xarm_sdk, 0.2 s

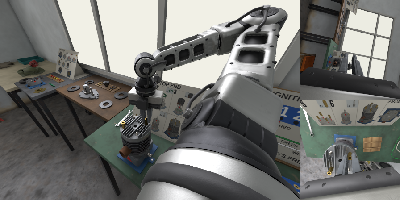R 258 -354 214, 0 0 -100, -97 -24 0, 12. L 480 270 219, 36 -93 0, 0 0 100, 13. Base. Head -60 34. Camera 84 -76 526, 41 -72 -57, -87 -50 0
right.set_servo_cartesian([258.1, -353.8, 214.2, 180.0, 0.0, -76.1])
right.set_gripper_position(94)
left.set_servo_cartesian([479.9, 269.5, 219.3, 90.1, -0.2, 20.8])
left.set_gripper_position(98)
base.move(0.0, 0.0, 0.0)
head.move(-60.2, 34.4)

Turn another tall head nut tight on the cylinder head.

right.set_servo_cartesian([258.4, -354.9, 213.4, 180.0, 0.0, -103.6])
right.set_gripper_position(63)
left.set_servo_cartesian([480.1, 269.3, 219.3, 90.1, -0.2, 20.8])
base.move(-0.1, 0.0, 0.0)
head.move(-60.1, 34.4)
